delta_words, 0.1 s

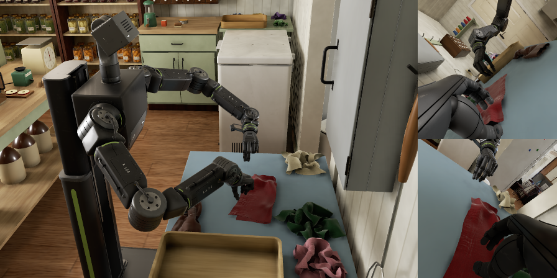R 88 851 1171, 6 100 7, 61 -9 79, 25, tips 12 20 104, 20 58 105, 5 58 105, -8 33 55, -18 33 50. L 130 860 1430, -4 87 -49, 7 49 87, 32, tips 13 -17 104, 20 -62 105, 5 -62 105, -8 -34 55, -18 -33 50. Base. Camera 1675, -1 47 88, 100 3 0

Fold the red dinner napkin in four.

R left 24 down 9 near 15 tipnear 1 ccw 4 tipleft 2 open 1t500500500i500500500m500500500r500501500l500500500 L right 1 down 1 near 1 tipnear 1 open 2t500501500i500499500m500499500r500500500l500500499
